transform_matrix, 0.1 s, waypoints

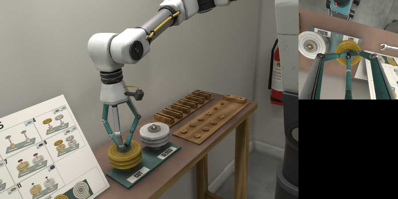R 425 223 92, 0 0 -100, 19 98 0, 11, tips 0 -12 197, 12 5 198, -9 7 198. Base. Camera -159 565 515, 72 -57 -39, -65 -75 -10
matrix: -0.982 0.187 -0.001 0.425 0.187 0.982 -0.002 0.223 0.001 -0.002 -1.000 0.092; gripper: 0.011; thumb: 0.000 -0.012 0.197; index: 0.012 0.005 0.198; middle: -0.009 0.007 0.198
base: 0.000 0.000 0.000

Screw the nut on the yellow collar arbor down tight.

matrix: -0.701 0.713 -0.003 0.425 0.713 0.701 -0.001 0.223 0.002 -0.003 -1.000 0.093; thumb: 0.000 0.005 0.191; index: -0.015 -0.004 0.186; middle: 0.011 -0.009 0.187
